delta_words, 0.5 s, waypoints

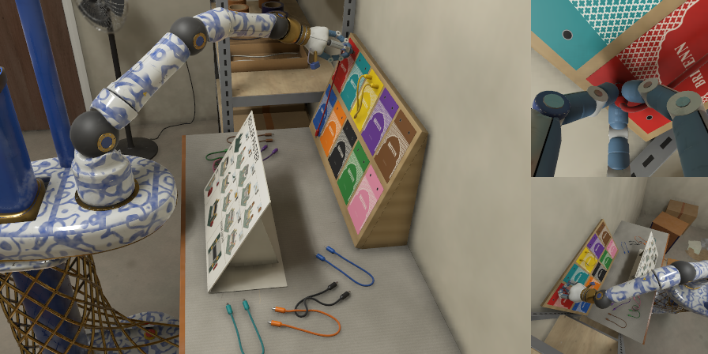R 251 631 1593, 89 39 22, -36 31 88, 6, tips 0 -10 145, 10 5 146, -11 5 146. Base. Camera 963, 0 57 82, 100 1 0

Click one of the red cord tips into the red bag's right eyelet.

R right 7 down 2 away 1 close 6t500512494i482491489m518491489 B500500500
